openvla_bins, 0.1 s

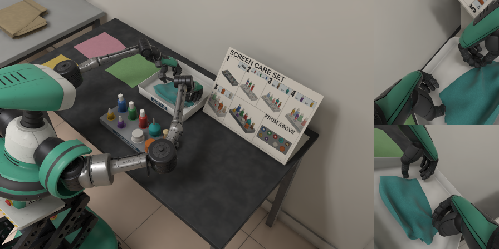R 5 -111 1572, -4 66 75, 39 -68 62, 0, tips 15 44 122, 21 57 125, 4 55 124, -13 53 122, -28 55 109. L -75 -212 1645, 1 69 72, -89 33 -30, 44, tips 15 -18 124, 21 -76 125, 4 -76 125, -12 -77 122, -28 -79 109. Base. Camera 1124, 1 -66 -75

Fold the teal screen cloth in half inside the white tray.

128 126 126 128 128 128 0 128 128 128 128 128 128 128 128 128 128 128 128 128 128 128 128 128 128 128 128 128 117 128 128 128 128 128 128 128 128 128 128 128 128 128 128 128 128 128 128
